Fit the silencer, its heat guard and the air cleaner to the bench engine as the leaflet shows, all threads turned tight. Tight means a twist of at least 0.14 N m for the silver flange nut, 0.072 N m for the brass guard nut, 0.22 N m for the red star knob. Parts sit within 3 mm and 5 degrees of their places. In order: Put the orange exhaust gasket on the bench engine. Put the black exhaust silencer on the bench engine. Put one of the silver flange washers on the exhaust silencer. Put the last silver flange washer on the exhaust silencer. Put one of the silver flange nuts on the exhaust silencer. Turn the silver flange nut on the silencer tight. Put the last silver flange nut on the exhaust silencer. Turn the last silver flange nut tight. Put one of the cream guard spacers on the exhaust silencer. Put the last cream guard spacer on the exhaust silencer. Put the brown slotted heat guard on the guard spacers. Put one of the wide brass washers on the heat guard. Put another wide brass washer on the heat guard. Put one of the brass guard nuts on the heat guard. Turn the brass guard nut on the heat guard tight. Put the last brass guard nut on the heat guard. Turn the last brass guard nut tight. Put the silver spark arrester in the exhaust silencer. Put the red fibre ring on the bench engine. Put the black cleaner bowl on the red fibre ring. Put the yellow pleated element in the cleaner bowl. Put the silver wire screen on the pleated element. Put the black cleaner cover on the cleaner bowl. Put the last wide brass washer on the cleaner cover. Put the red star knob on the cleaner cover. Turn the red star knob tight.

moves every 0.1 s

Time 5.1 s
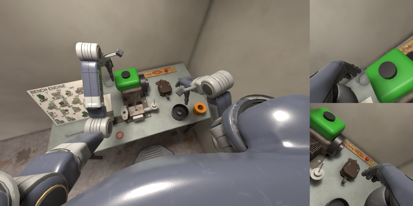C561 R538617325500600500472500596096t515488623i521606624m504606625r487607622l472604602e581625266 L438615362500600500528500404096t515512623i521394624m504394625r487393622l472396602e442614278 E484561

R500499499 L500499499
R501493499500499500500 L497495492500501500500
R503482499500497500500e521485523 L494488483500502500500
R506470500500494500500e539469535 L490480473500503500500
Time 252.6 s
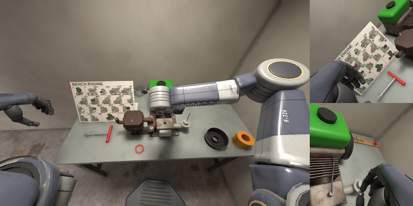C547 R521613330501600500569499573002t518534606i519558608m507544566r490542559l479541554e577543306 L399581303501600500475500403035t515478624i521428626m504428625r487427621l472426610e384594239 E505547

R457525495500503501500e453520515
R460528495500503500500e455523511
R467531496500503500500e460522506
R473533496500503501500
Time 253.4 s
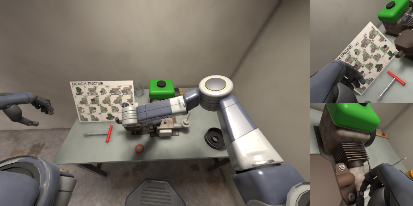C547 R498635328500600500573500568002t518534606i519558608m507544566r490542559l479541554e551559311 L400580303501600500475500403035t515478624i521428626m504428625r487427621l472426610e384594239 E505547

R501500499
R501499499500500500500
R501499499
R501500499
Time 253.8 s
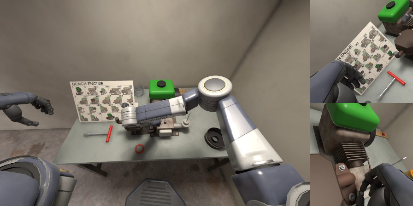C547 R498635328500600500574500567002t518534606i519558608m507544566r490542559l479541554e551559311 L399580303501600500475500403035t515478624i521428626m504428625r487427621l472426610e384594239 E505547

R502506499499500499500
R503512499499500498500
R502512499e497504500
R501510499
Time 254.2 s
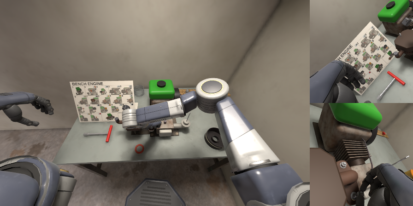C547 R499639328502600499574499567002t518534606i519558608m507544566r490542559l479541554e550562311 L399580303501600500475500403035t515478624i521428626m504428625r487427621l472426610e384594239 E505547

hold
R501501499
hold
hold
R501501498499499500500
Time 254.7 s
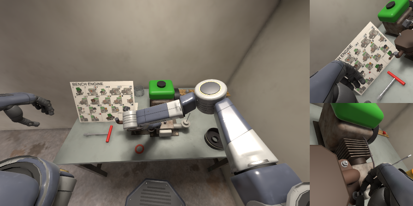C547 R499642328502600499574499567002t518534606i519558608m507544566r490542559l479541554e549563311 L399581303501600500475500403035t515478624i521428626m504428625r487427621l472426610e384594239 E505547

R500502498
R500503499500500500500
R501503499
R501504499
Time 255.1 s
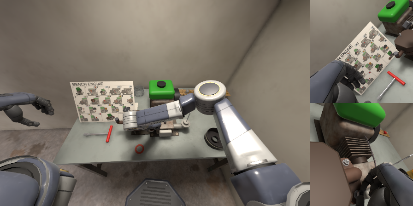C547 R498643328502600498573499568002t518534606i519558607m507544566r490542559l479541554e549564311 L399581303501600500475500403035t515478624i521428626m504428625r487427621l472426610e384594239 E505547

R501504499
hold
hold
hold
R501502499500510500500
